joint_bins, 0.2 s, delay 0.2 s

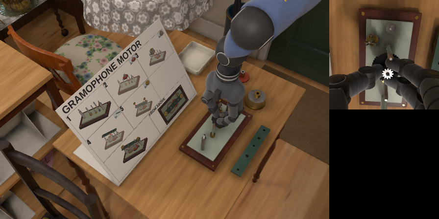R joints 127 26 -117 120 -65 23 -5, 638 -61 88, 0 0 -100, -99 -12 0, 0, tips 0 -12 177, 15 11 179, -15 11 178. Torso joints 485. Base. Camera 361 431 882, 42 -40 -81, -73 -69 -4

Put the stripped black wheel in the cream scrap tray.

137 132 127 121 122 139 116 0 128 128 128 128 128 128 128 128 128 128 128 128 128
